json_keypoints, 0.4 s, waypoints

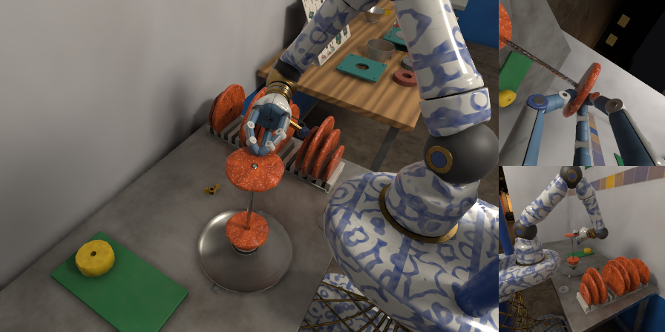R 386 119 322, -28 94 -20, -6 19 98, 5, tips 0 -18 146, 4 4 146, -6 4 146. Base. Camera 173 558 767, 33 -62 -71, -85 -53 7
{"arm": {"points": [419.3, 5.7, 345.6, 387.0, 116.2, 309.7, 385.4, 120.8, 334.0], "thumb": [0.0, -18.3, 146.5], "index": [4.4, 4.2, 145.6], "middle": [-5.6, 3.8, 145.6]}, "base": [0.0, 0.0, 0.000]}

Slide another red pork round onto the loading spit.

{"arm": {"points": [419.7, 5.3, 345.1, 387.7, 115.1, 305.9, 385.7, 120.9, 335.2], "thumb": [0.0, -21.6, 146.6], "index": [7.2, 6.0, 145.6], "middle": [-7.9, 5.7, 145.6]}}
